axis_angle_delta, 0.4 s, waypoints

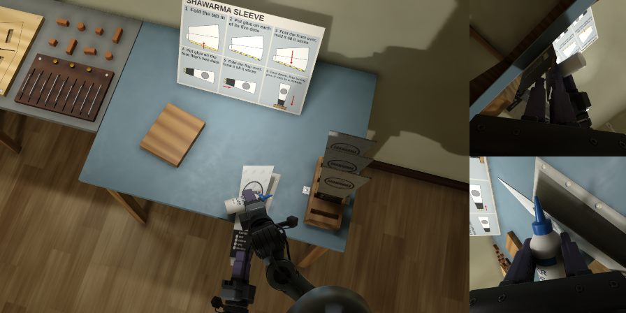R 533 14 852, 70 17 -69, -67 -17 -72, 39. L 382 35 811, 98 -17 0, 10 60 80, 13. Base. Camera 205 60 2091, 35 -1 -94, -3 -100 0

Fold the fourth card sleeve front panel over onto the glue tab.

right position: 0.0 -0.3 -0.2; gripper: 0.1
left position: -3.1 0.7 -0.1; rotation: 0.99 0.12 -0.01 0.6
base: 0.0 0.0 0.0
